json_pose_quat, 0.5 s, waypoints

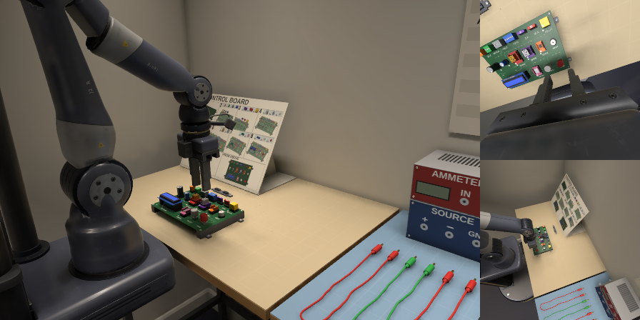R 299 -19 983, 1 0 -100, -9 -100 0, 34. Base. Camera -193 -690 1315, 65 69 -32, 72 -69 -4
{"arm": {"position": [0.299, -0.019, 0.983], "rotation": [0.001, 0.999, -0.044, 0.004], "gripper": 0.034}, "base": [0.000, 0.000, 0.000]}

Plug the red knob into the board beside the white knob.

{"arm": {"position": [0.299, -0.019, 1.013], "rotation": [0.001, 0.999, -0.043, 0.002]}}
